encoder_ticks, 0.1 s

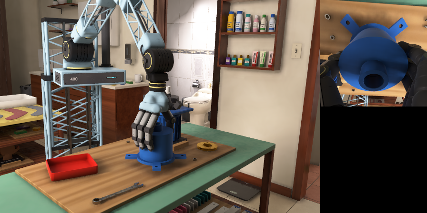R joints -7 50 -3 86 4 44 75, 818 64 911, -1 0 -100, 29 -96 -1, 114, tips 0 -70 176, 30 58 178, 0 67 178, -30 60 178. Torso joints 565. Base. Camera 1687 -441 1240, -84 50 -21, 51 86 2
1968,2621,2008,3024,2097,2554,2897,114,0,-70,176,30,58,178,0,67,178,-30,60,178,565,0,0,2048

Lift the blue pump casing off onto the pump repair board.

1969,2636,2011,3021,2095,2538,2899,99,0,-36,175,30,37,177,0,45,178,-30,38,177,565,0,0,2048
